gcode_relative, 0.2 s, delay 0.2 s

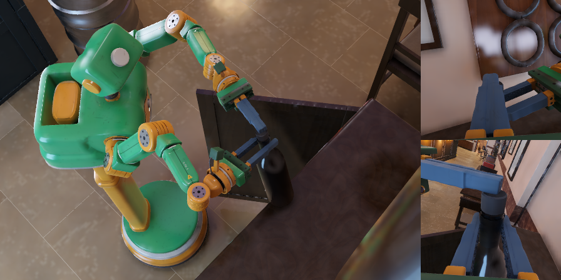R 469 -203 1459, 72 67 -17, 69 -68 24, 27. L 452 -193 1514, 49 -86 18, -86 -50 -6, 0. Camera 423 -767 2712, -7 41 -91, 100 -1 -8

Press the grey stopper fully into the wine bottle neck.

T1 G91 G1 X0.0 Y0.0 Z0.0 A0.0 B0.0 C0.0 S0.0
T2 G91 G1 X0.0 Y0.0 Z0.0 A0.0 B0.0 C0.0 S0.2
